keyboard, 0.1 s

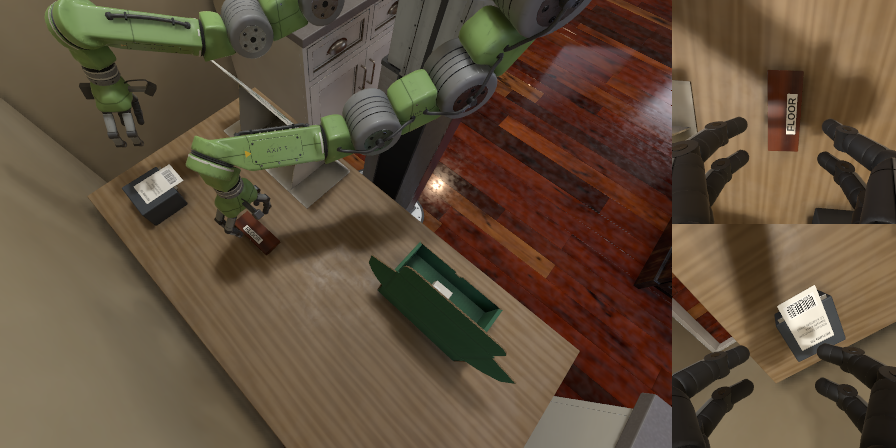R -500 612 521, -15 98 -15, 28 -11 -95, 61, tips 18 -39 139, 18 38 140, -18 38 139, -18 -39 140. L -214 714 337, 1 100 0, -67 1 -74, 71, tips 19 44 146, 18 -43 146, -18 -44 146, -18 43 146. Base. Camera 1625, 2 91 41, 100 -2 0

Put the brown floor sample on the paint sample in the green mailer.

L> f10 x1
